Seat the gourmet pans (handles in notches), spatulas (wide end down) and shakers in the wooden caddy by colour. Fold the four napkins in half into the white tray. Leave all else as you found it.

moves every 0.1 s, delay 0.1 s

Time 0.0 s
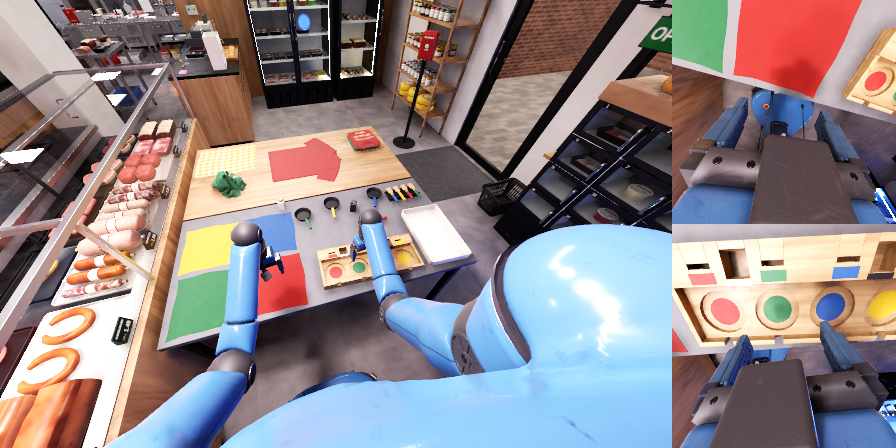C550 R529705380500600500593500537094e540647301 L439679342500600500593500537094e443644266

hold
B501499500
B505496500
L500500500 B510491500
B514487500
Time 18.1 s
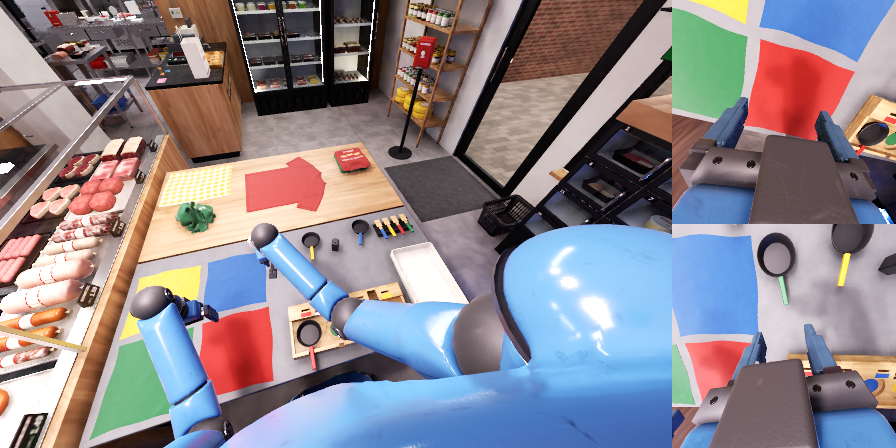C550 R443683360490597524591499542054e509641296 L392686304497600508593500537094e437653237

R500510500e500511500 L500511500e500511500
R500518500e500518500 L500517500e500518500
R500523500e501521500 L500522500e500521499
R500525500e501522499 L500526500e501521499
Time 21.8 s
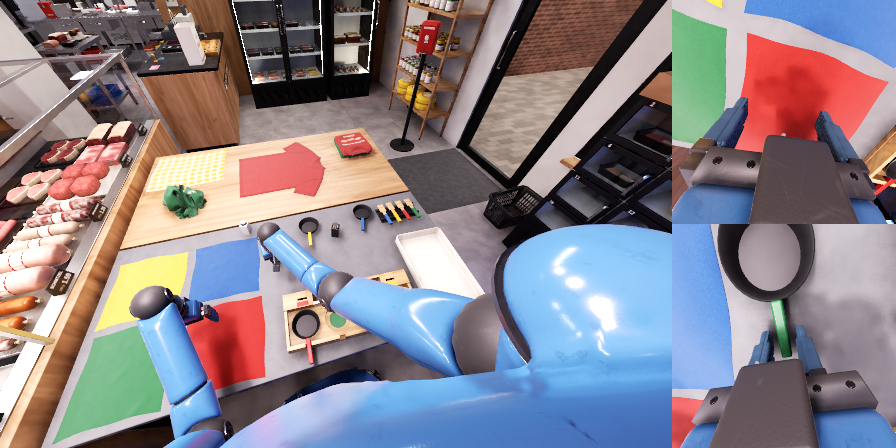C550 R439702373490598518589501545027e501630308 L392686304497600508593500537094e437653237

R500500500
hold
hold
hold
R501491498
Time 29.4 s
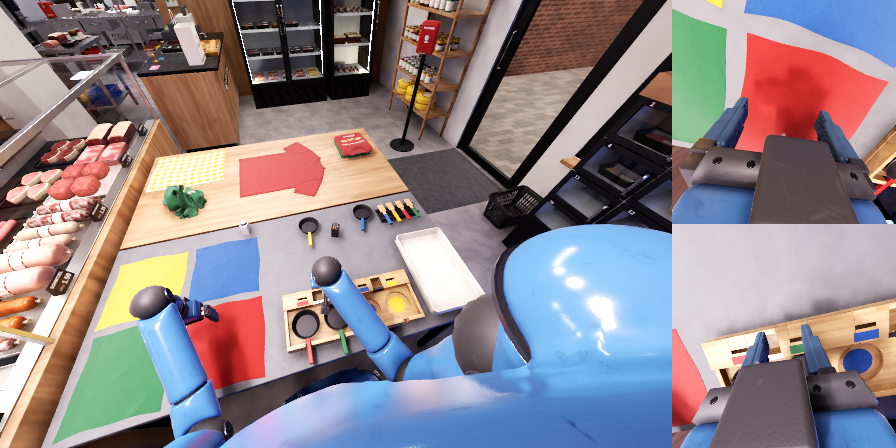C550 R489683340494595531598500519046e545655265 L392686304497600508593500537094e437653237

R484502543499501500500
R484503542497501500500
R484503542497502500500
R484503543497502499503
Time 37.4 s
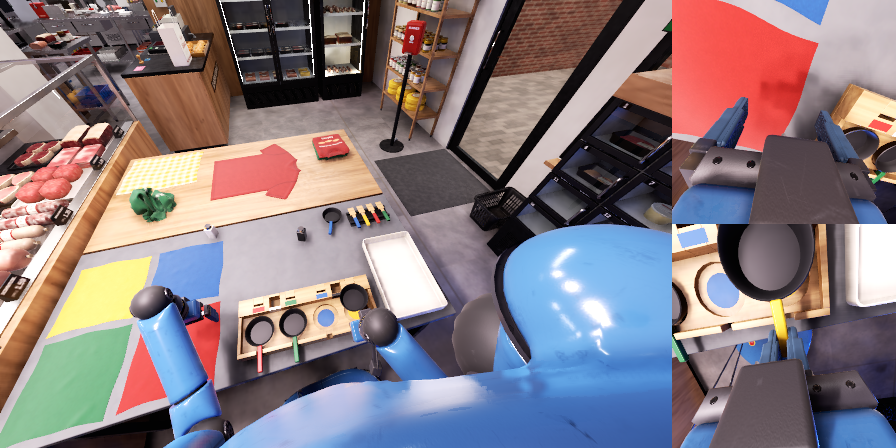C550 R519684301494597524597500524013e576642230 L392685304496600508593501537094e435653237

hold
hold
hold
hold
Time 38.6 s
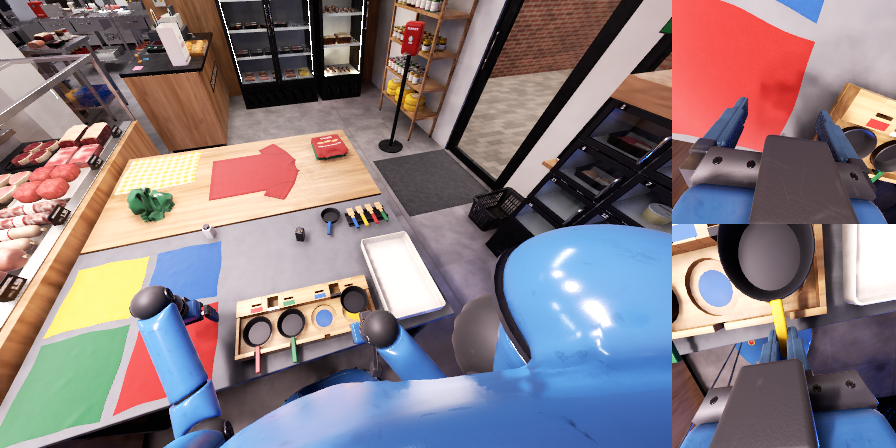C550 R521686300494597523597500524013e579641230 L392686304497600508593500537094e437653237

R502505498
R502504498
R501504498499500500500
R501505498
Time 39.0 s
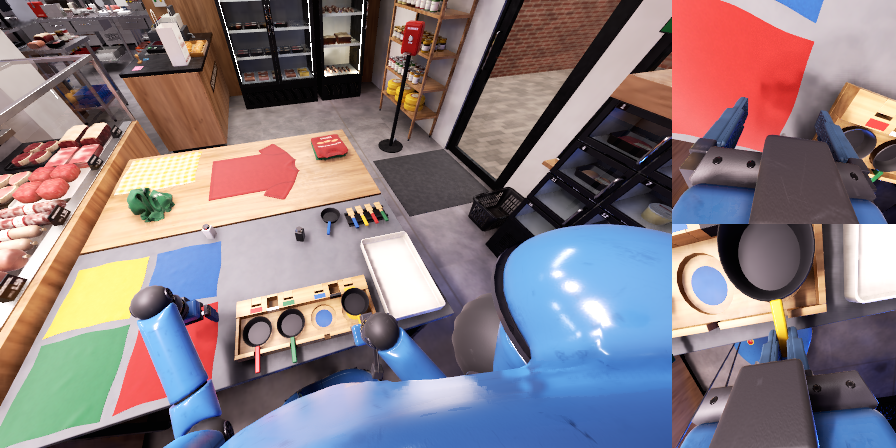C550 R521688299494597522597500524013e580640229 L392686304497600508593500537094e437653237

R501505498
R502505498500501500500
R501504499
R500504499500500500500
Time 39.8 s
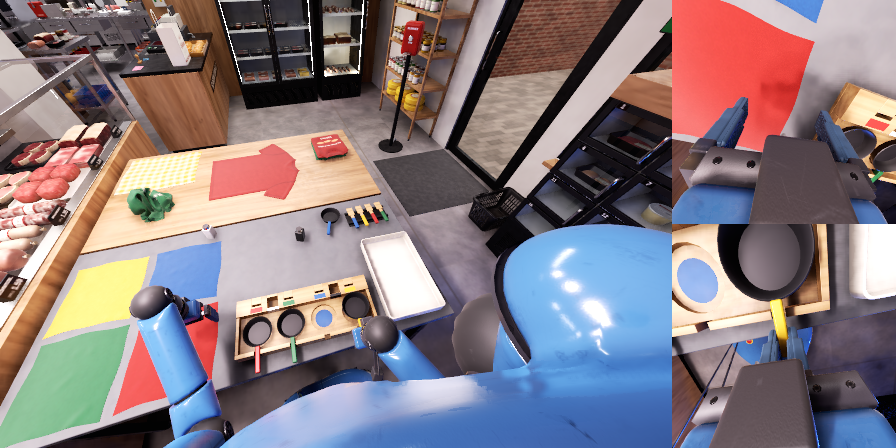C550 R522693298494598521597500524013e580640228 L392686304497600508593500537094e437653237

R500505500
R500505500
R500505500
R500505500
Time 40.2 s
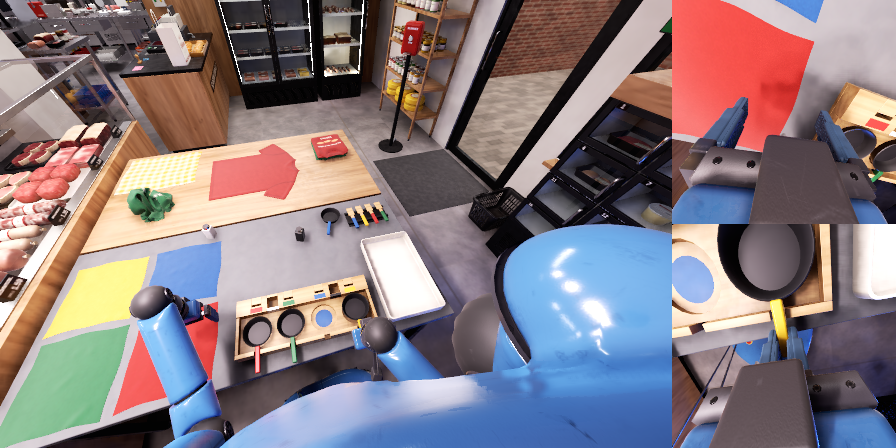C550 R522696298495598521597500524013e580640228 L392686304497600508593500537094e437653237

R500505500
R500505500
R500505500
R500504500
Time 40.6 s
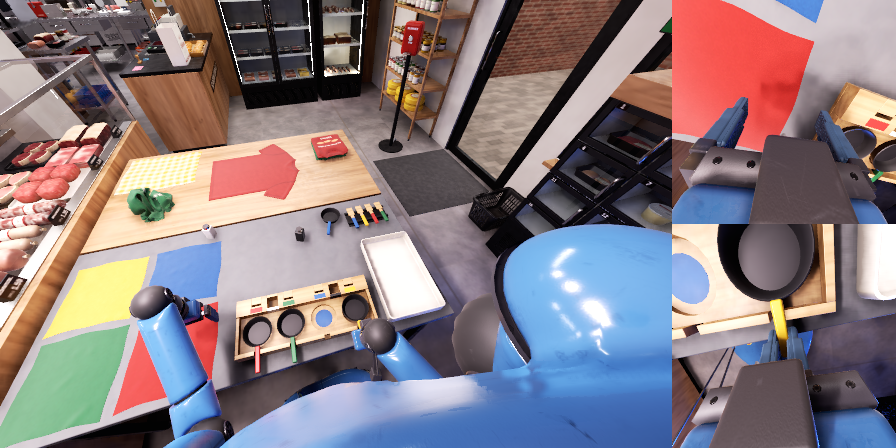C550 R522698298495598521597500524013e580640228 L392686304497600508593500537094e437653237

R500503500
hold
hold
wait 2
R500501500499500500523
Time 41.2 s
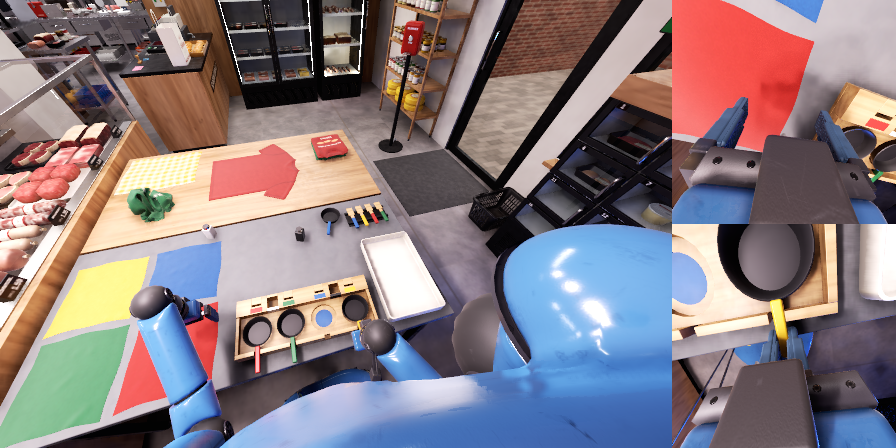C550 R522699298494598521597500524013e581640228 L392686304497600508593500537094e437653237

hold
hold
hold
hold
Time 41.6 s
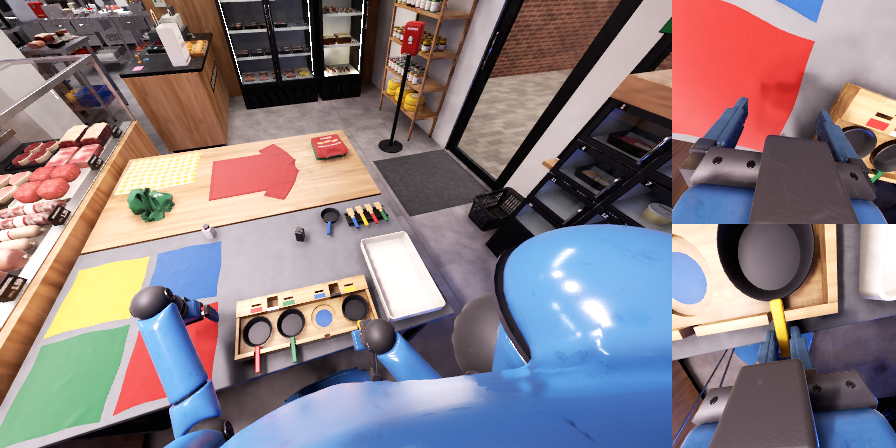C550 R522699298494598521597501524027e580640228 L392686304497600508593500537094e437653237

hold
hold
hold
R500491500501500500500
R500481500502500500503
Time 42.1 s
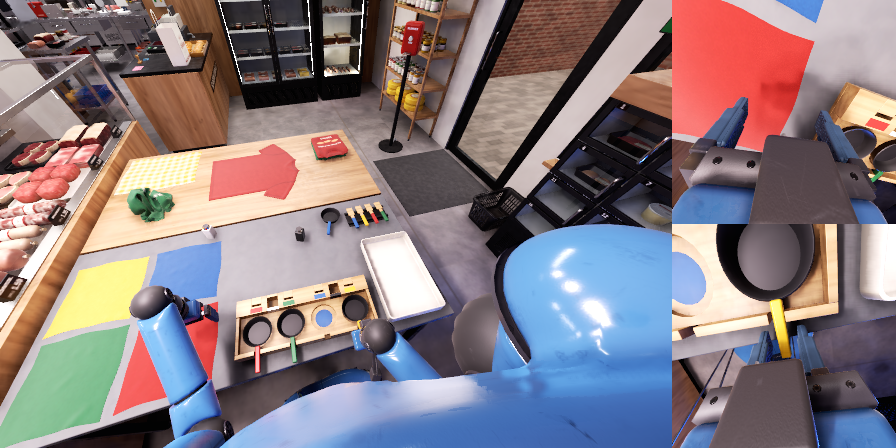C550 R522699298494598521597501524036e580640228 L392686304497600508593500537094e437653237

R500470502503500500500
R499464506503501500505
R495471517503501500500
R492483528502502500500
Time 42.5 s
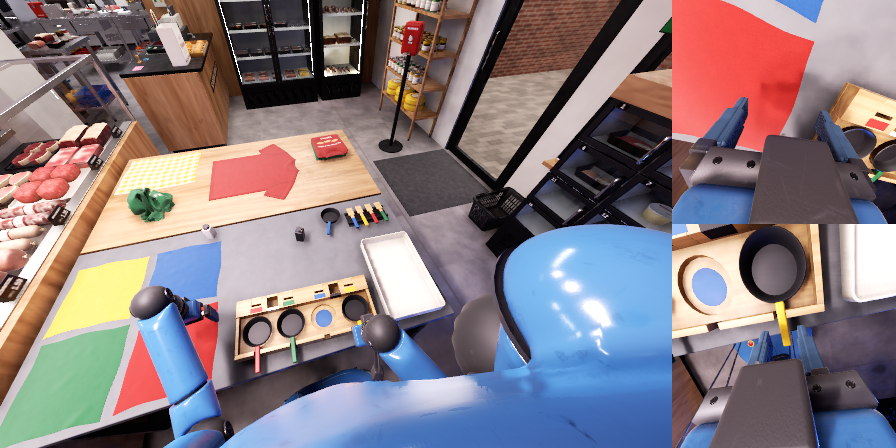C550 R521686300494597525597500523041e581640229 L392686304497600508593500537094e437653237

R490492537502503500500
R488497542502503500500
R488499544502503500500
R488499545502503500500
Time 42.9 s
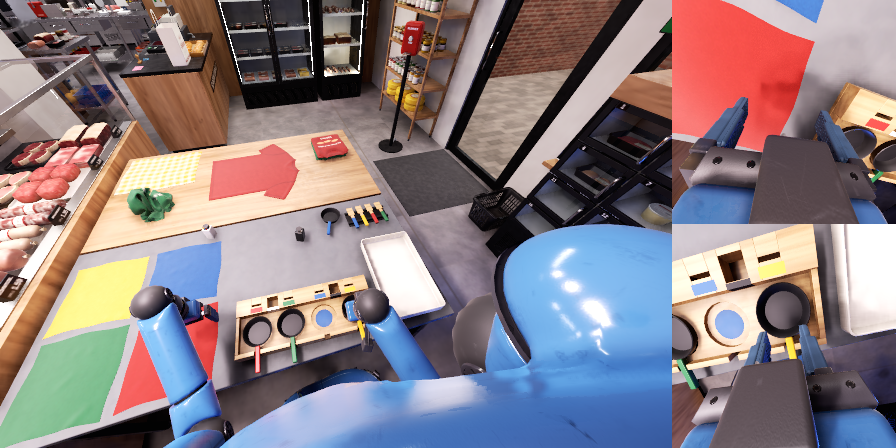C550 R517683317495596528598500519041e567648236 L392686304497600508593500537094e437653237

R488499544502503500503
R488499544502503500500
R488499544502504501500
R488499544501504501504
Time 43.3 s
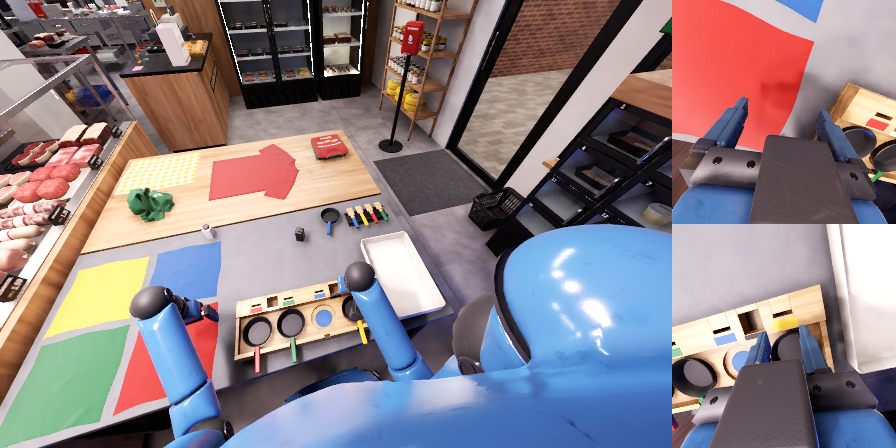C550 R511683336496595530599499514042e553654252 L392686304497600508593500537094e437653237

R488500543501503500500
R488500543501503500500
R487501543500503500500
R486502543499503500500
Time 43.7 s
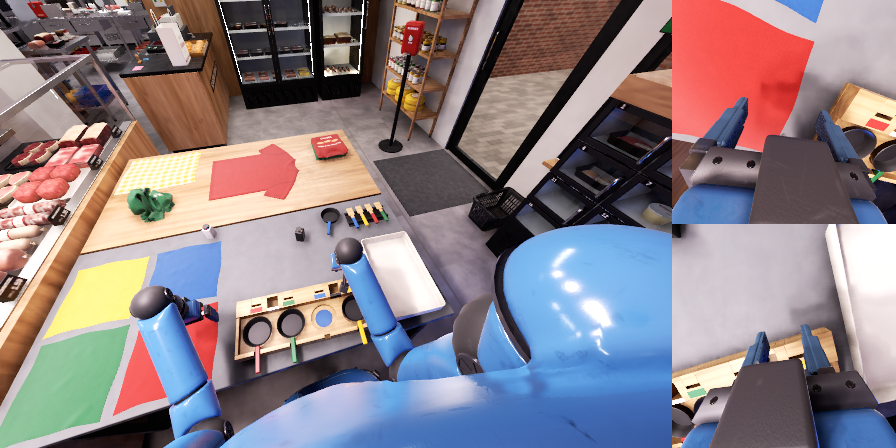C550 R505683358498595531600500509045e541654273 L392686304497600508593500537094e437653237

R486503542498504500503
R487503542497504500500
R487503542497503500500
R486502542498503500500
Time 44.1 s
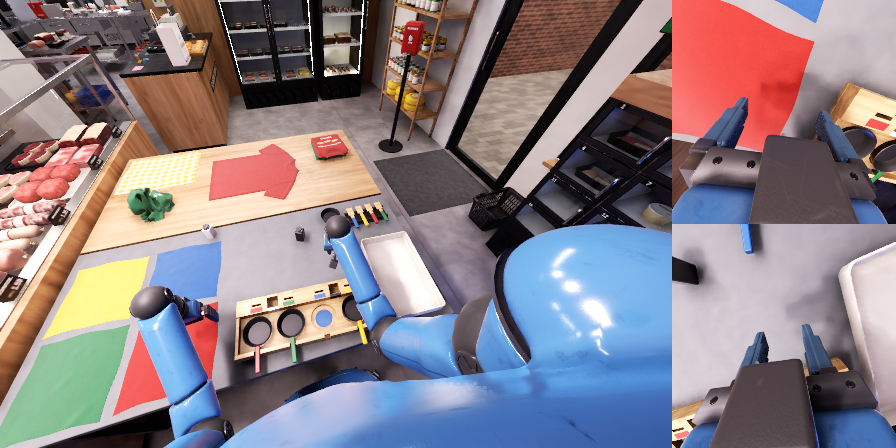C550 R500684374499596527600500504048e535651287 L392686304497600508593500537094e437653237

R486502542498504500500
R487503542497504500500
R488503538497503500500
R490502532498503501500
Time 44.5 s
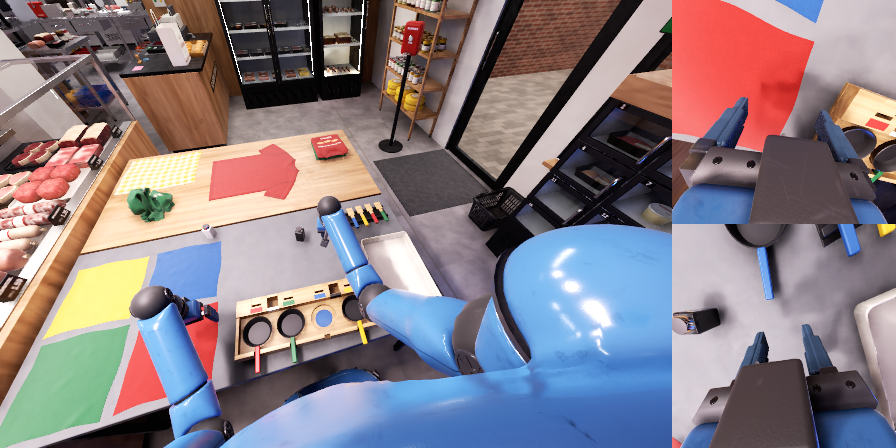C550 R493686393501597523600499498048e527642306 L392686304497600508593500537094e437653237

R493501523
R495500514500501500500
R498500506
hold
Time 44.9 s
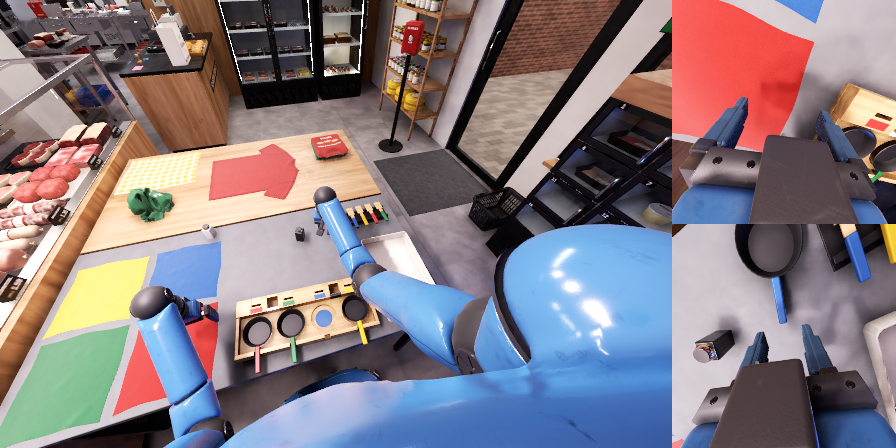C550 R490687402501598521600499496048e522634317 L392686304497600508593500537094e437653237

R500499500
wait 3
R500500500
R500500501
hold
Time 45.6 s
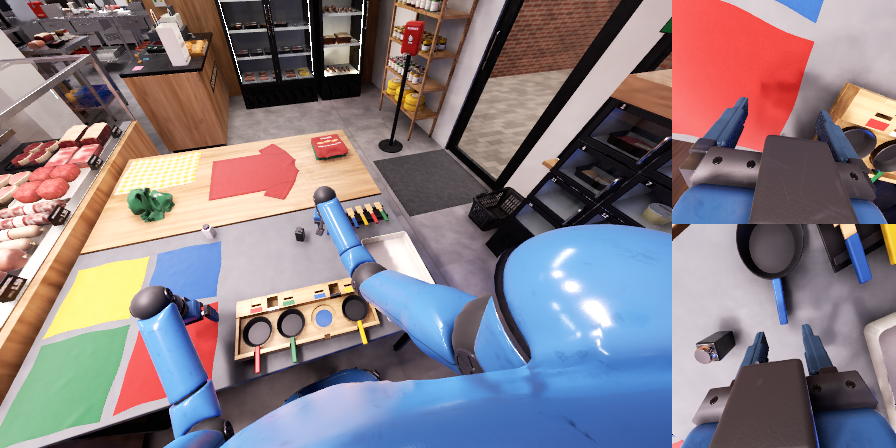C550 R490687402501598521600500496048e522634317 L392686304497600508593500537094e437653237

hold
hold
R501505503
R501511506500500500493
R501518510
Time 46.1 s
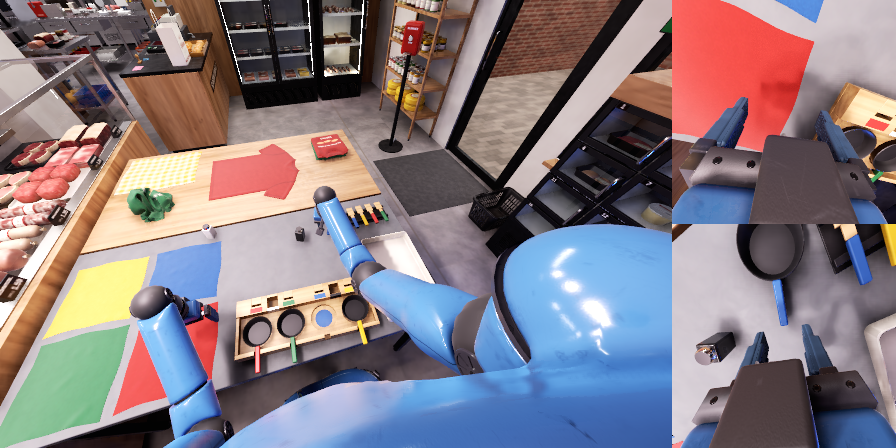C550 R490687403501598521600500496048e522634317 L392686304497600508593500537094e437653237

R501523512499500501488
R501524511
R501522507500499500488
R500516504
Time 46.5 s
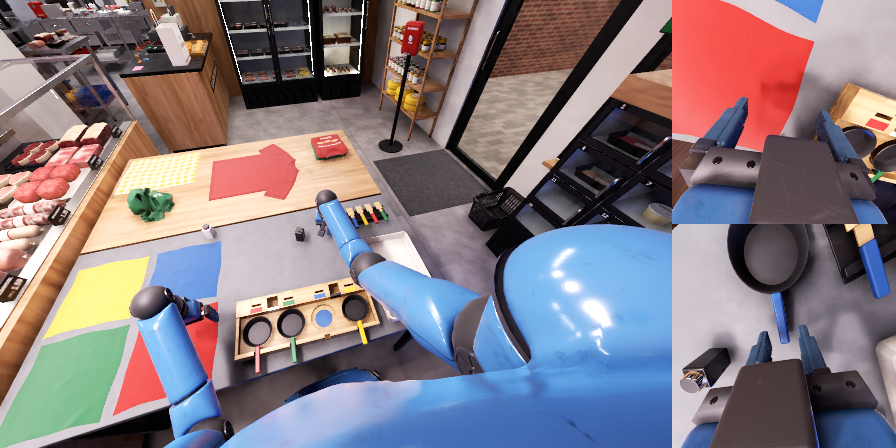C550 R491697407501598520600500495036e521629323 L392686304497600508593500537094e437653237

R500509502
R500504500
hold
hold
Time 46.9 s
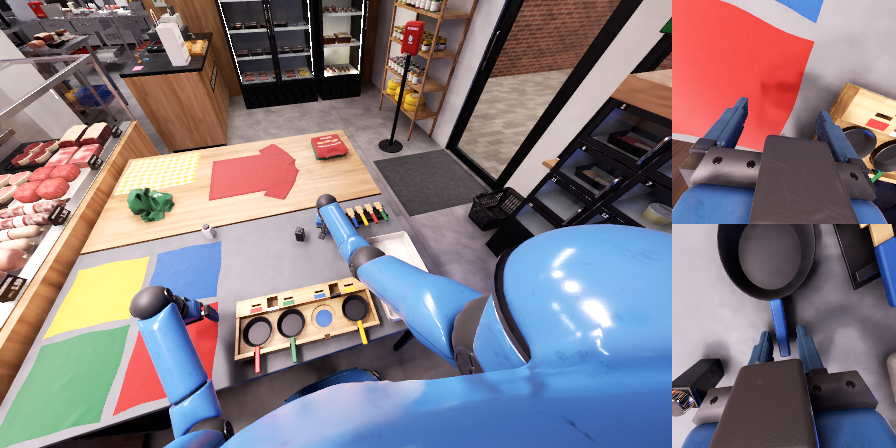C550 R491702409501598520600500496034e521627325 L392686304497600508593500537094e437653237

R500499500500500500466
hold
hold
hold
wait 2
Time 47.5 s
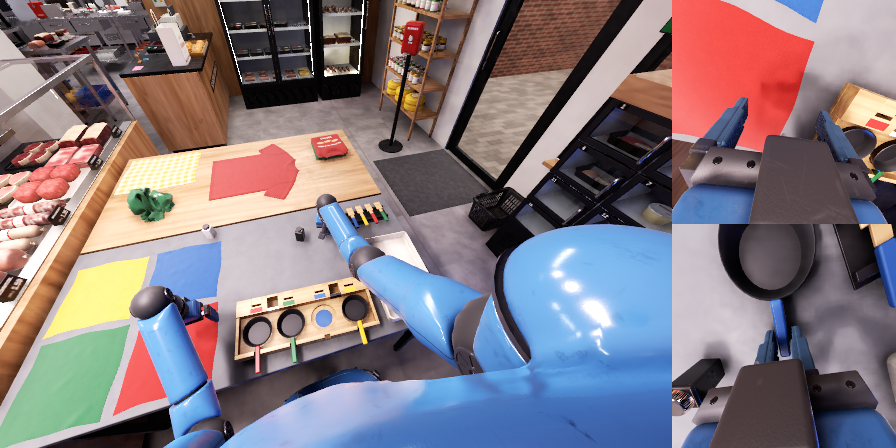C550 R491702409501598520600500496015e521627325 L392686304497600508593500537094e437653237

hold
hold
R500492498501500500500
R500482495
R500470491502500500500
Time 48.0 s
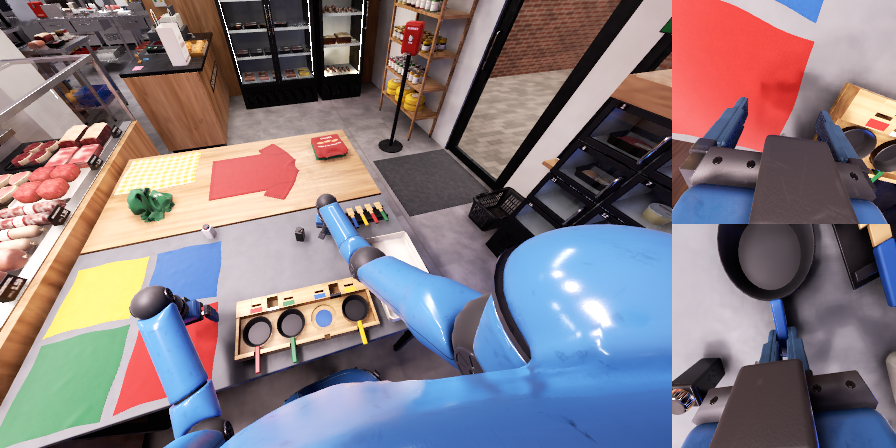C550 R491701408501598521600500496013e521628324 L392686304497600508593500537094e437653237

R500464487503500500500
R500470477503499500500
R500481467502498500500
R501491460502498499500
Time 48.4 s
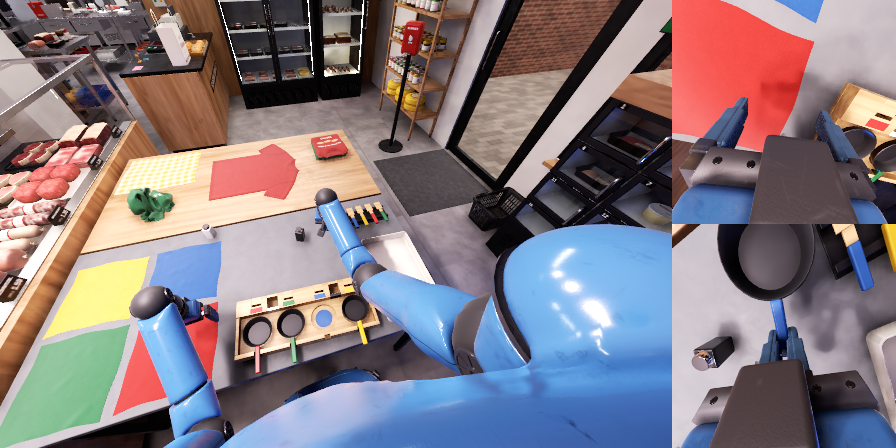C550 R491687402500597524600501497013e523636315 L392686304497600508593500537094e437653237

R502496457502497499500
R501498455502497500500
R501499454502497500500
R501499453502496500500
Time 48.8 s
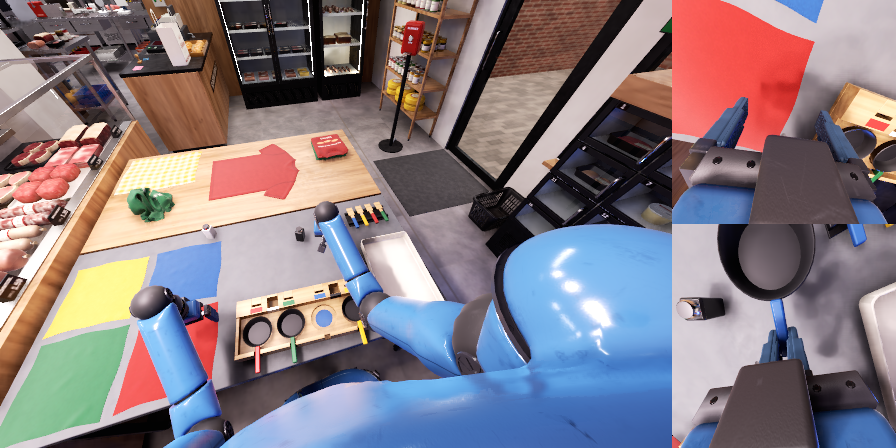C550 R491684384500596528600500501013e528646299 L392686304497600508593500537094e437653237

R501499453502496500500
R502499454502497500500
R501499455502497500500
R501499454501497500500
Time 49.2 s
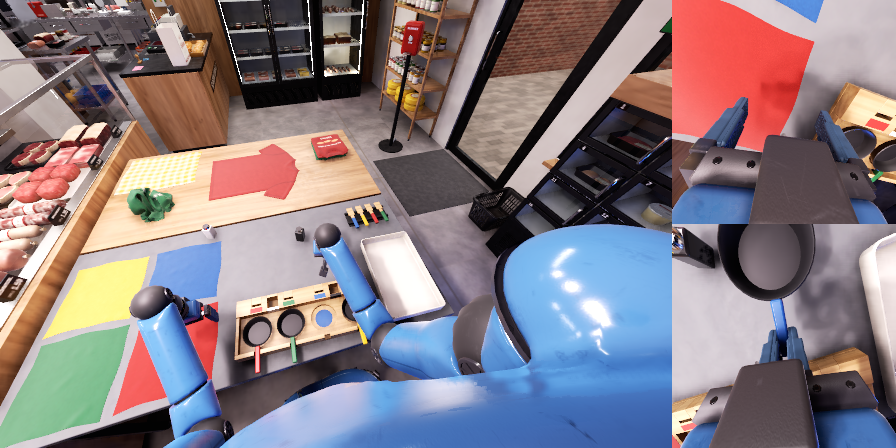C550 R492684364498595531600500506013e535652281 L392686304497600508593500537094e437653237

R501499454500496500500
R500499454499496500500
R500499453498497499500
R500499453498497499500
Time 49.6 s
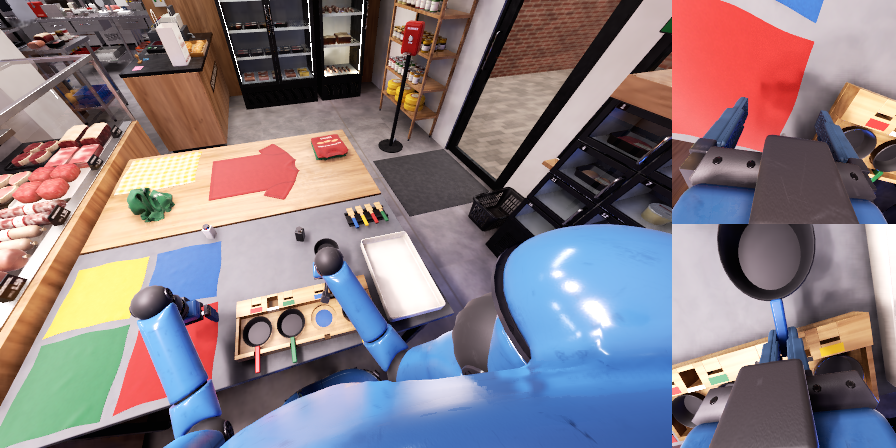C550 R493683343496595531599500512013e543655267 L392686304497600508593500537094e437653237

R500499453498497500500
R500499453497496500500
R501499454497496500500
R501499454498497500500
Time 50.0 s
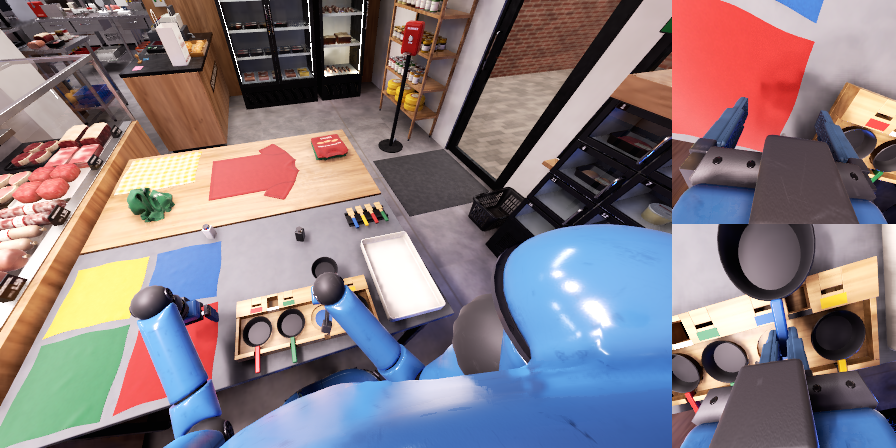C550 R493682323496596528599500517013e553654258 L392686304497600508593500537094e437653237

R500500454498497500500
R500503455497497500500
R500507459497497500500
R501515469497498499500
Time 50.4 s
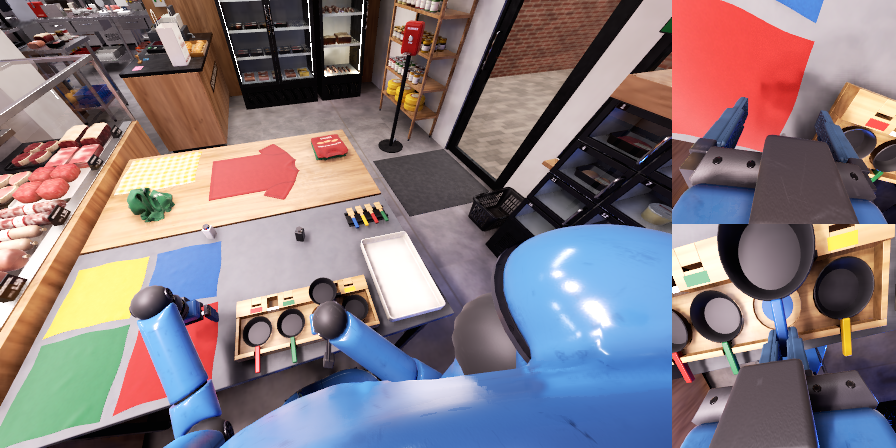C550 R493683303495597525598500521013e565652255 L392686304497600508593500537094e437653237

R501521478497499499500
R501520487497500500500
R501514493498500500500
R501507497
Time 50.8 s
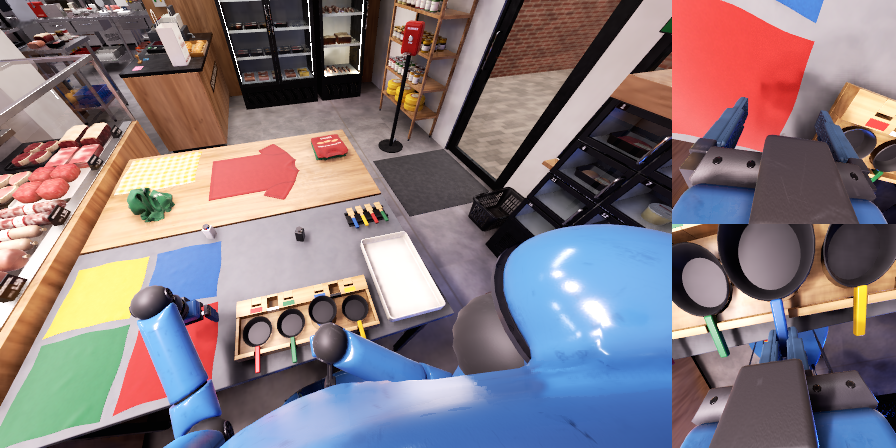C550 R494691292495598521597500523013e571651256 L392686304497600508593500537094e437653237

hold
hold
hold
R500501500
R500503500
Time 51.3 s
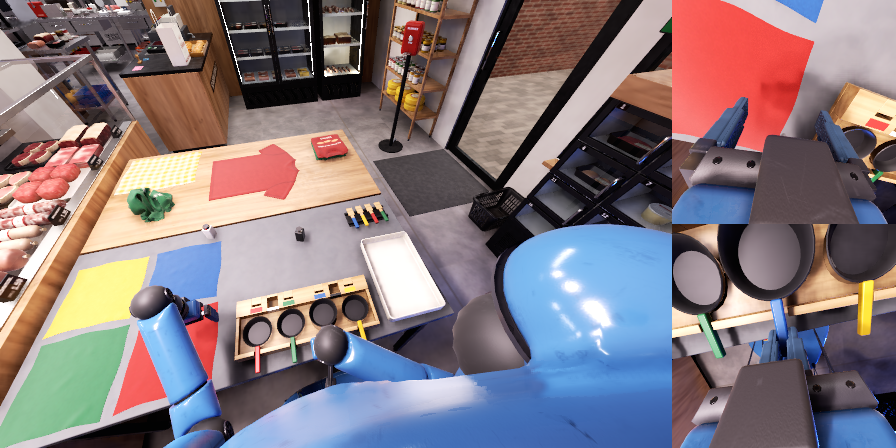C550 R494692291495598520597500523013e572651256 L392686304497600508593500537094e437653237

R500505500
R500505500
R500505499
R501505499
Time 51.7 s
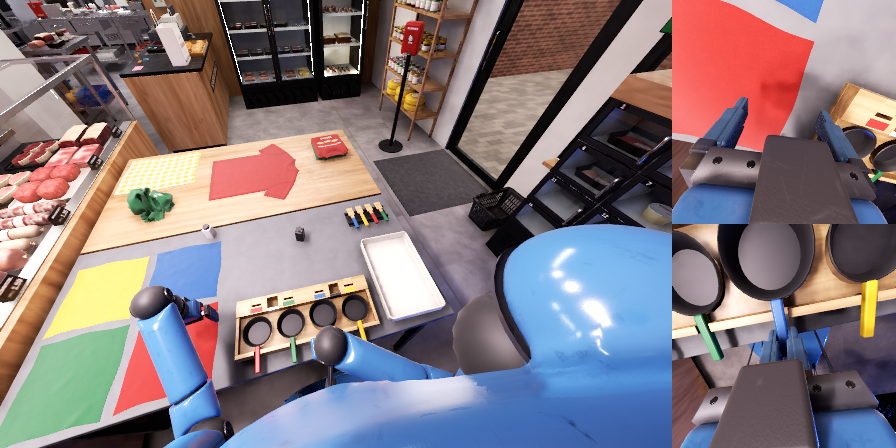C550 R494694292495598520597500523013e572650256 L392686304497600508593500537094e437653237

R501505500500499501500
R500505500
R500505500
R500505500
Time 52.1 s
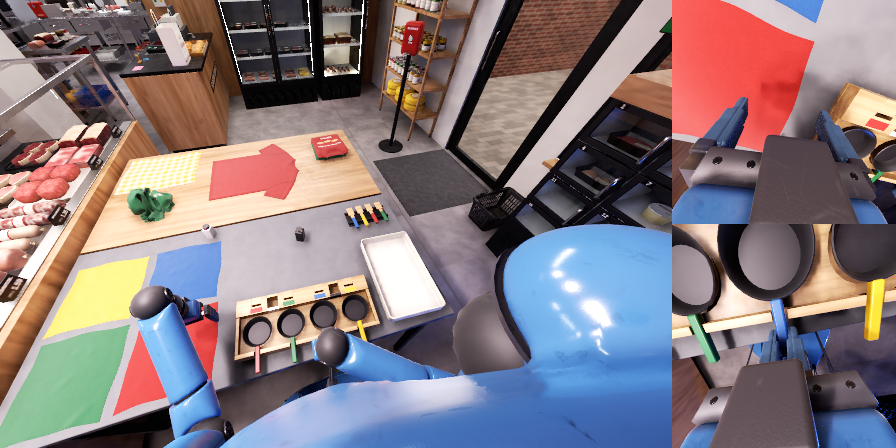C550 R495696291494598520597501524013e573650255 L392686304497600508593500537094e437653237

R500505500
R500504500
R500503500
hold
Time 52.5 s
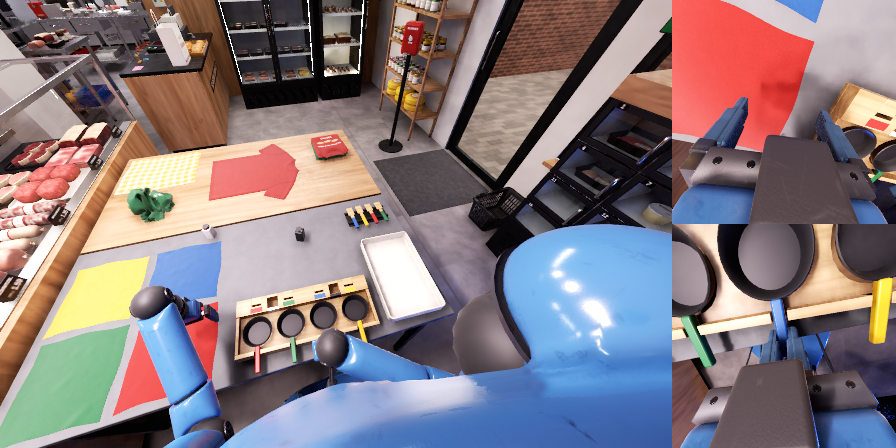C550 R495699291494598520597501524013e574650255 L392686304497600508593500537094e437653237

R500501500
hold
hold
R500501500500500499523
hold
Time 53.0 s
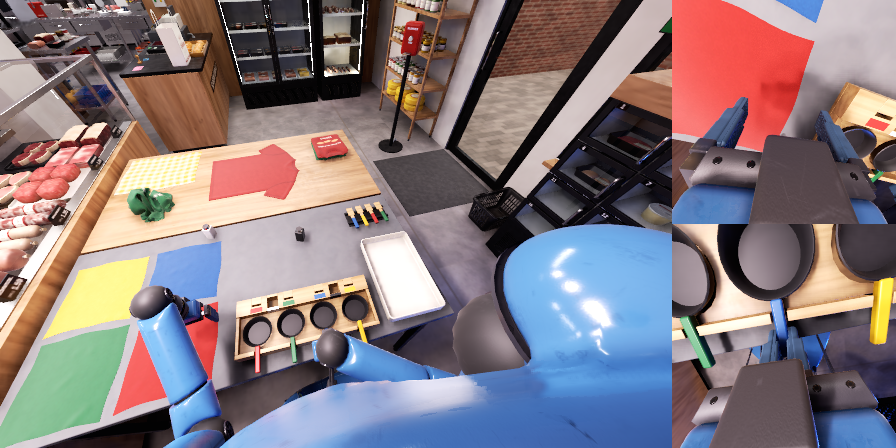C550 R495699291495598521597500524013e574650255 L392686304497600508593500537094e437653237

R500501500499500500500
hold
hold
hold
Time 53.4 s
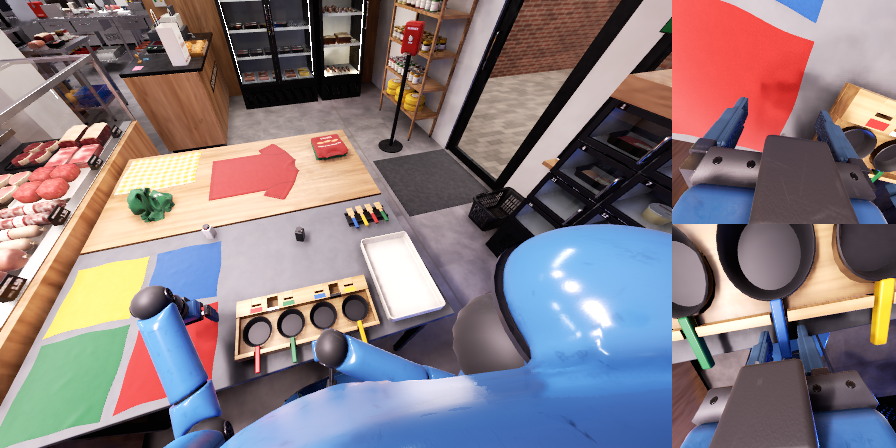C550 R495699291495598520597500524036e573650255 L392686304497600508593500537094e437653237

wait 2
R500491501501501501500 L499500500
R500481501502503501500 L498499499
R501472503502506502500 L497498498501500500500
R501468506503509503500 L496498498
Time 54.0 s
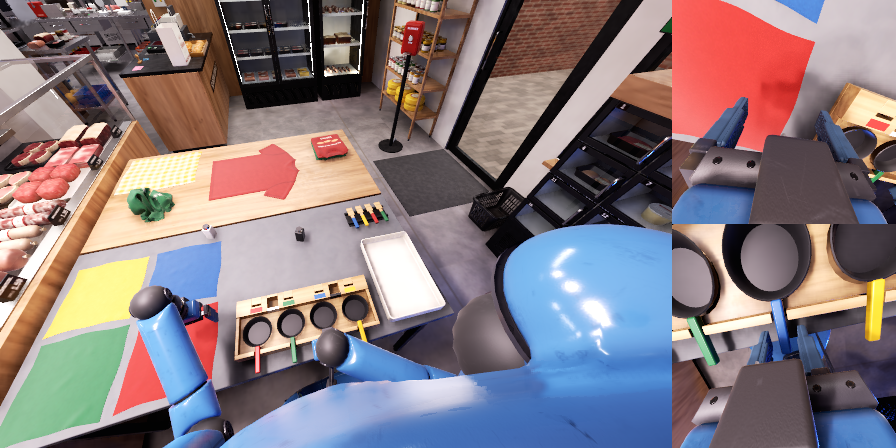C550 R495695292494597522598501522036e573650256 L392686304497600508593500537094e437653237

R503471510503511504500 L495499498501500501500
R504478513502512505500 L494499498
R506486517502513506500 L495498498
R506491521503515507500 L495498498501500500500
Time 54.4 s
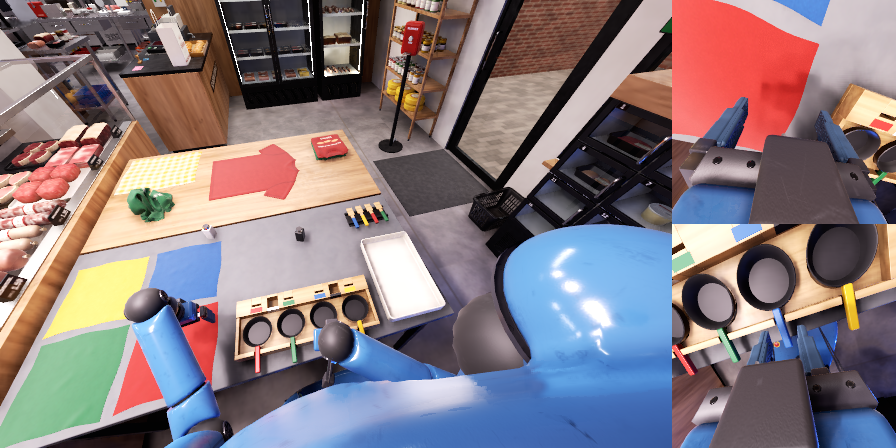C550 R496683296492596526600507506036e572650255 L390685303496599509593500537094e437653237

R507494522503516507500 L495498498
R507495523502515507500 L496499498501500500500
R507496523502515507500 L495499498
R507496523502516507500 L495498498501500501500
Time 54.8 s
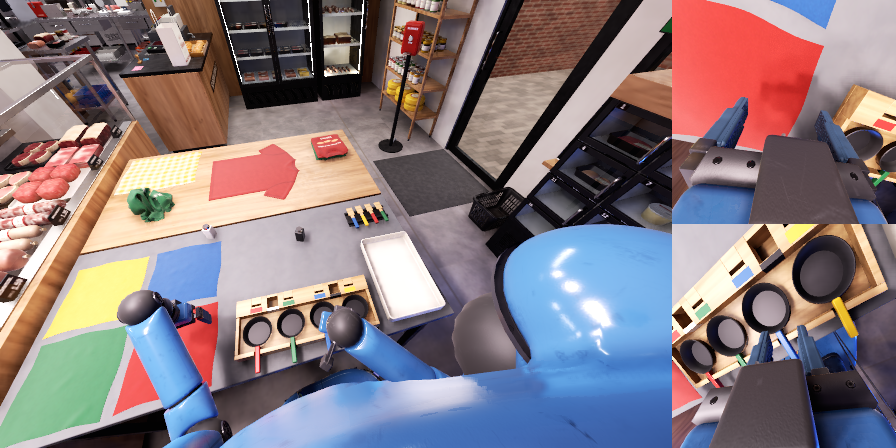C550 R498680305488594531597517484036e571650250 L387684302496599511593500537094e436653237

R507495523502516507500 L495498498
R507495523502515507500 L495499498501500500500
R507495523502515507500 L495498498501500500500
R507495523503516507500 L495498498
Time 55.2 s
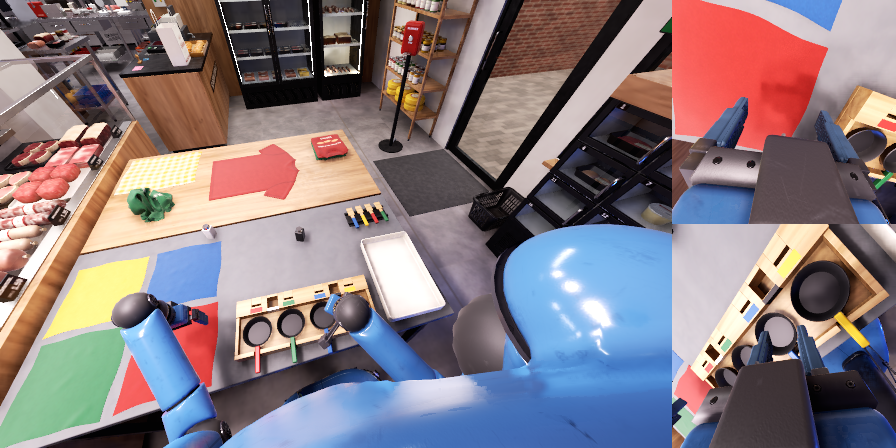C550 R502678316486592537588528462036e568650246 L385684301495599512593500537094e436653236

R508496522503516507500 L495498498501500501500
R508496523502516507500 L495498498
R508495523502515507500 L496498498
R508495523502515507500 L495499498501500500500
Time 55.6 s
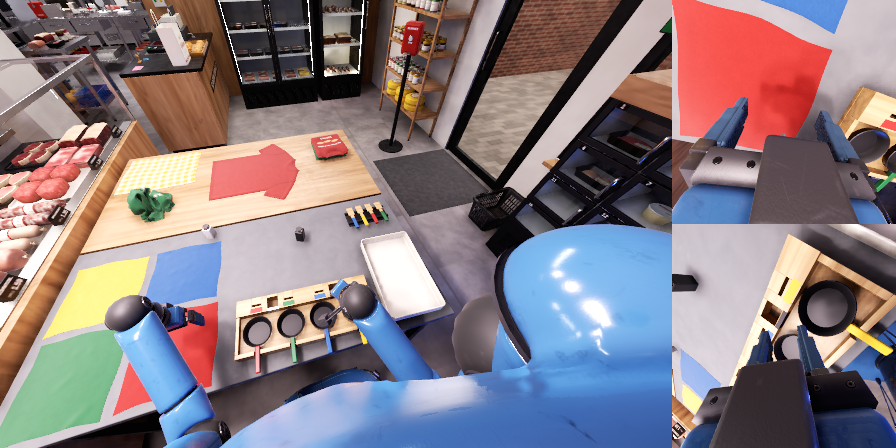C550 R505676326486589543573538443036e563651245 L383683300494599513593500537094e435653236

R509496524502515508500 L495499498
R510497525501515508500 L495498498501500501500
R511498525501515508500 L495498498
R512498526501515509500 L495498498501500500500
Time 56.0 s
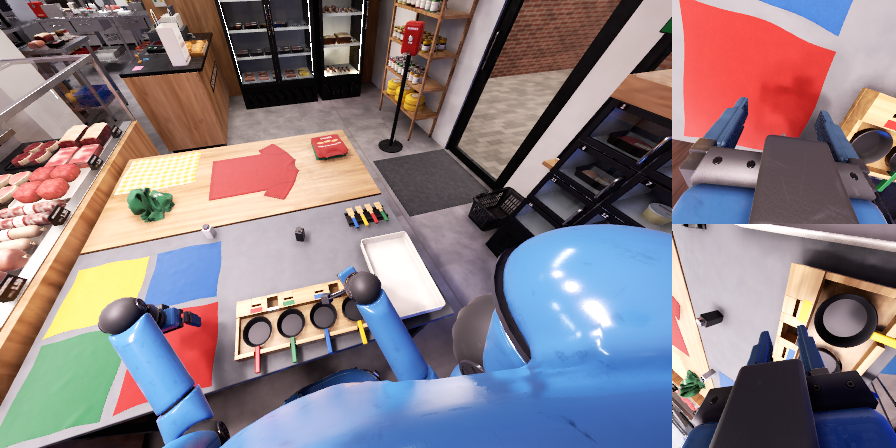C550 R509675338486587548550548428036e556652247 L381682299494599515593500537094e435653236

R513499528500514510500 L495498498501500500500
R514499528500514510500 L495498498
R515499528500514510500 L495499498501500501500
R515499527500514509500 L495499498
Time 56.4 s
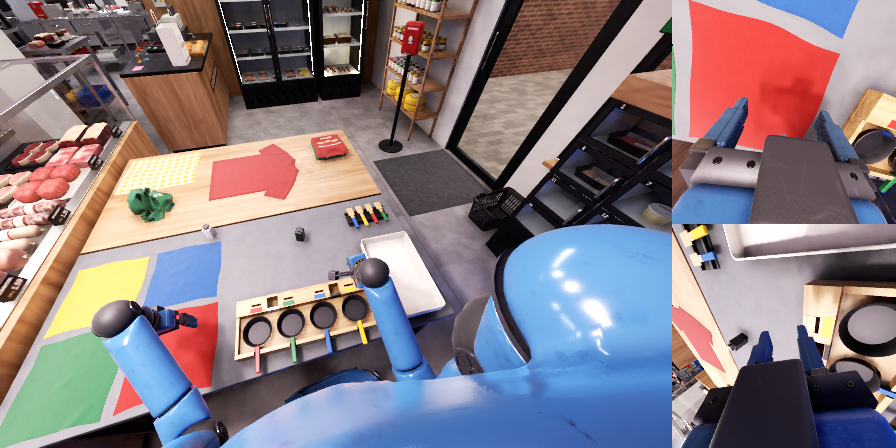C550 R514674349484585551528553420036e552653250 L379682299494599516593500537094e434653236

R514499528500515509500 L496498498501500500500
R514499528500514510500 L496498498
R515500528500514510500 L495498498501500500500
R515499528500514510500 L495498498
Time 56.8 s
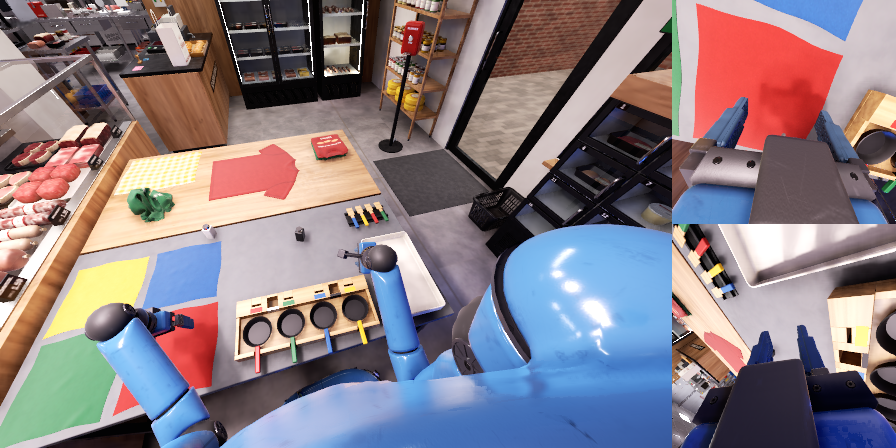C550 R521674363483582554499555416036e547655259 L376681298493598517593500537094e434653236

R514499528500514510500 L495498498501500501500
R514500527500514510500 L495498498
R514500527500514510500 L495499498
R514501526499514510500 L495499498501500500500
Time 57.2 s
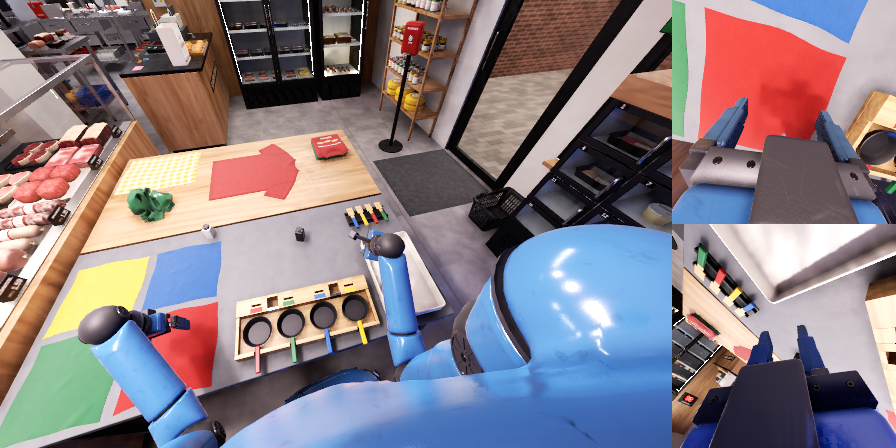C550 R527674374482580557476553419036e546655265 L374680297492598519593500537094e433653236

R513503525499514510500 L495498498
R512505524499514510500 L495498498501500501500
R511506523499513511500 L495498498501500501500
R511506522499513511500 L496498497
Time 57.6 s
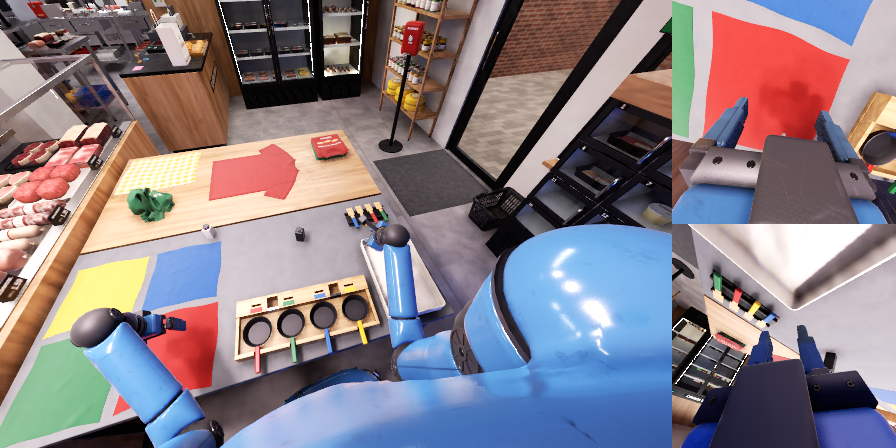C550 R532676385482578559451546425036e545654274 L372680296492598520593500537094e432653236

R511507522498513511500 L495498498501500500500
R511507522498513511500 L495499498
R511507522498513511500 L495499498501500501500
R511507522498513511500 L495498498
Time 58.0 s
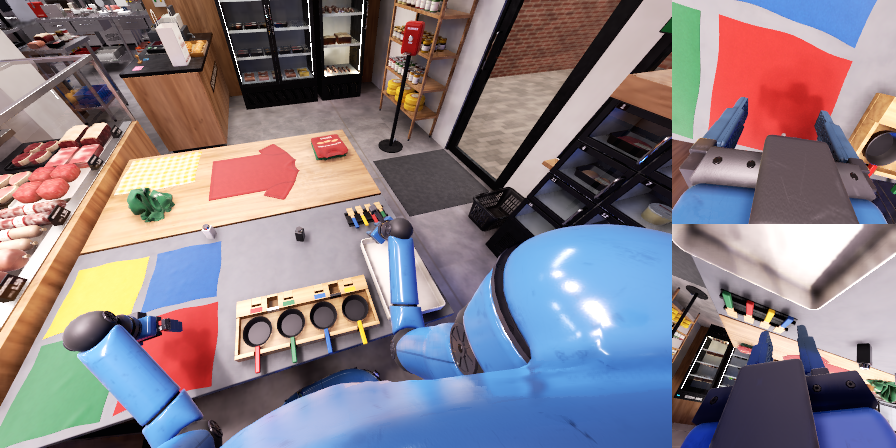C550 R537679395481577561431533436036e546653282 L370679295492597521593500537094e432653236

R511507522498513511500 L495498498501500500500
R511508522498513510497 L495498498
R511507522498514511497 L495498497501499500500
R511507521499513511500 L496498498
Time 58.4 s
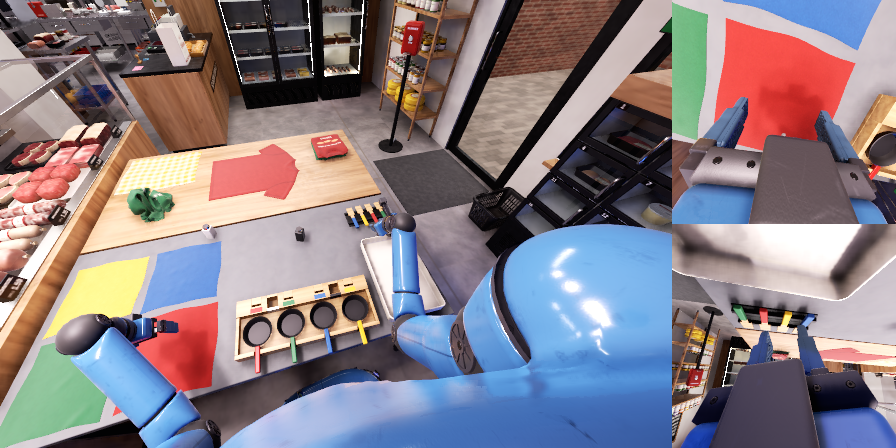C550 R542682405480576562415518451036e548651290 L368678294491597522593500537094e431653236

R510506519499512510500 L496499498501500501500
R508505517499510508500 L496499498
R506503513499507506500
R504502507499505504500 L498499499
